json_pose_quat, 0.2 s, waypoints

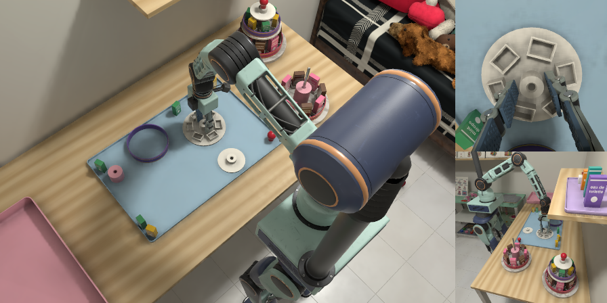R 554 -30 40, 1 0 -100, -100 9 -1, 44. Base. Camera -136 499 1374, 36 -34 -87, -66 -75 2
{"arm": {"position": [0.554, -0.030, 0.040], "rotation": [0.003, -0.675, 0.738, -0.001], "gripper": 0.044}, "base": [0.000, 0.000, 0.000]}

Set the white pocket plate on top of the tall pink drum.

{"arm": {"gripper": 0.029}}
